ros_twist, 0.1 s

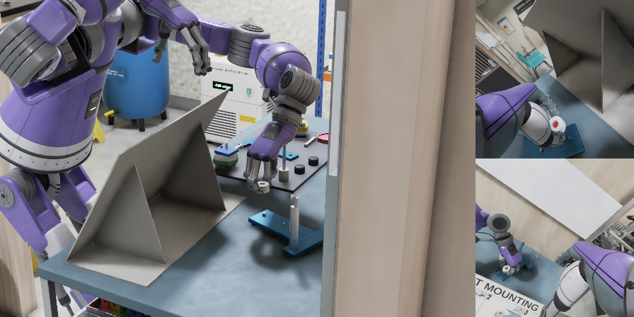R 390 -222 377, 0 0 -100, 98 -21 0, 96, tips 15 -12 123, 21 106 124, 4 106 125, -13 107 122. L 521 -117 93, -1 0 -100, 29 96 -1, 25, tips 15 -26 125, 24 -67 126, 6 -67 126, -10 -41 65. Base. Camera 1013 -1513 798, -34 85 -40, 93 36 0

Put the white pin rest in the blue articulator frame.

right_twist: {linear: {x: 0.000, y: 0.000, z: 0.000}, angular: {x: 0.00, y: 0.00, z: 0.00}}
right_gripper: {position: 0.096}
right_thumb: {thumb_x: 0.000, thumb_y: 0.000, thumb_z: 0.000}
right_index: {index_x: 0.000, index_y: 0.000, index_z: 0.000}
right_middle: {middle_x: 0.000, middle_y: 0.000, middle_z: 0.000}
right_ring: {ring_x: 0.000, ring_y: 0.000, ring_z: 0.000}
left_twist: {linear: {x: 0.007, y: 0.000, z: -0.118}, angular: {x: 0.00, y: 0.00, z: 0.00}}
left_gripper: {position: 0.021}
left_thumb: {thumb_x: 0.000, thumb_y: 0.000, thumb_z: 0.000}
left_index: {index_x: 0.000, index_y: 0.000, index_z: 0.000}
left_middle: {middle_x: 0.000, middle_y: 0.000, middle_z: 0.000}
left_ring: {ring_x: 0.000, ring_y: 0.000, ring_z: 0.000}
cmd_vel: {linear: {x: 0.000, y: 0.000}, angular: {z: 0.00}}
